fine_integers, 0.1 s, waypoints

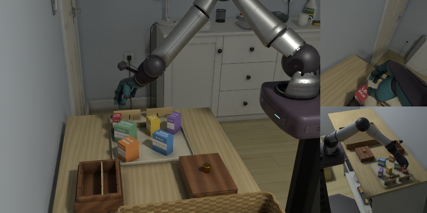R 630 -243 113, 39 7 -92, 24 -97 3, 16, tips 15 31 125, 24 63 126, 6 63 126, -10 41 66, -22 39 59. Base. Camera 681 1018 725, -15 -88 -45, -99 16 0
62997,-24333,11330,-30334,-3814,-6314,1634,1511,3138,12466,2378,6280,12575,648,6263,12557,-974,4058,6598,-2168,3863,5937,0,0,0

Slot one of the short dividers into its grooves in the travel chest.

61593,-30864,10484,-30927,-122,-6811,1632,1516,3124,12467,2383,6237,12585,656,6192,12537,-975,4061,6614,-2138,3903,5936,-10,1,4
